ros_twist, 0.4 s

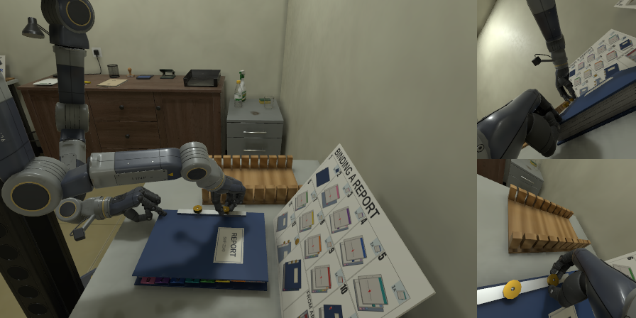R 510 -46 60, 0 0 -100, 67 74 0, 17, tips 14 31 124, 24 63 125, 6 62 125, -10 43 56, -22 42 51. L 323 -41 39, 81 9 -58, -57 -8 -82, 0, tips 21 -44 80, 16 -53 126, 6 -43 74, -10 -40 66, -22 -39 60. Base. Camera 519 -672 561, 4 88 -48, 100 -4 1

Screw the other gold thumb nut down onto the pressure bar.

right_twist: {linear: {x: -0.001, y: 0.000, z: 0.001}, angular: {x: -0.01, y: 0.00, z: -1.68}}
right_gripper: {position: 0.002}
right_thumb: {thumb_x: 0.004, thumb_y: 0.000, thumb_z: 0.000}
right_index: {index_x: 0.000, index_y: 0.000, index_z: 0.000}
right_middle: {middle_x: 0.000, middle_y: 0.000, middle_z: 0.000}
right_ring: {ring_x: 0.000, ring_y: 0.000, ring_z: 0.000}
right_little: {little_x: 0.000, little_y: 0.000, little_z: 0.000}
left_twist: {linear: {x: 0.000, y: 0.000, z: 0.000}, angular: {x: 0.00, y: 0.00, z: 0.00}}
left_gripper: {position: 0.000}
left_thumb: {thumb_x: 0.000, thumb_y: 0.000, thumb_z: 0.000}
left_index: {index_x: 0.002, index_y: 0.007, index_z: -0.003}
left_middle: {middle_x: 0.000, middle_y: 0.000, middle_z: 0.000}
left_ring: {ring_x: 0.000, ring_y: 0.000, ring_z: 0.000}
left_little: {little_x: 0.000, little_y: 0.000, little_z: 0.000}
cmd_vel: {linear: {x: 0.000, y: 0.000}, angular: {z: 0.000}}
